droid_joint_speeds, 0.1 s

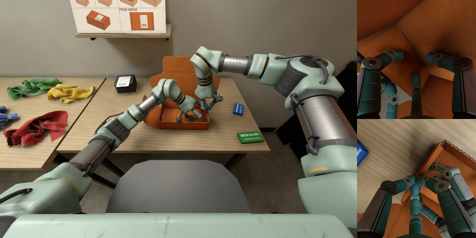R joints 96 23 -97 89 -132 122 116, 529 -144 94, -1 -24 -97, 3 97 -24, 0, tips 0 -9 148, 5 0 145, -7 0 145. L joints 57 9 -54 80 -129 88 117, 531 -116 33, -2 -69 -72, 3 72 -69, 49, tips 0 29 145, 29 -17 147, -30 -17 147. Torso joints 267. Base. Head 0 50. Camera 100 1 518, 64 0 -77, 0 -100 0

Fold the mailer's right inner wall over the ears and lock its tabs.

[-0.07, -0.01, -0.01, -0.02, -0.03, -0.05, 0.03, 1.00, 0.000, 0.000, 0.000, 0.000, 0.000, 0.000, 0.000, 0.000, 0.000, 0.00, -0.01, 0.00, -0.02, 0.01, 0.00, -0.01, 0.48, 0.000, 0.000, 0.000, -0.011, 0.002, -0.006, 0.000, 0.000, 0.000, 0.000, 0.000, 0.000, 0.00, 0.00, 0.00]
